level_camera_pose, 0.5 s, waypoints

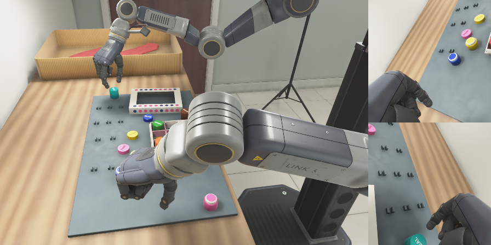R -233 445 868, 1 100 0, -58 1 -82, 23, tips 15 20 124, 15 73 125, 6 43 74, -10 40 66, -21 39 60. L -49 402 340, 0 100 1, 86 0 -51, 24, tips 15 -20 124, 15 -74 125, 7 -44 74, -10 -41 66, -21 -39 60. Base. Camera 513, 1 57 82, 100 -3 0
R442611467501600500442501418023t500500500i500500500m500500500r500500500l500500500 L488601335500600501586500449024t500500500i500500500m500500500r500500500l500500500 B500500500

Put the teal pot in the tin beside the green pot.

R442615467501600500442501418024i500501500m500500499l500501500 Li500501500m500500499r500500498 B499500500
